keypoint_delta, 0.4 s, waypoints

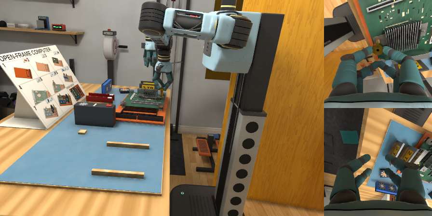R -61 228 1356, 0 100 -1, 31 -1 -95, 30, tips 19 -23 131, 19 23 131, -19 23 131, -19 -23 131. L 25 298 1110, 3 100 8, -94 0 34, 16, tips 19 16 130, 19 -17 131, -19 -4 127, -19 6 127. Base. Camera 396, 2 35 94, 100 -6 0

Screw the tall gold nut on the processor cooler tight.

R501500500498500499498500499t500501500i500500499m500500500r500500500 L502499499518501497488501500t499471484i500544468m500530476r500469476 B500500500
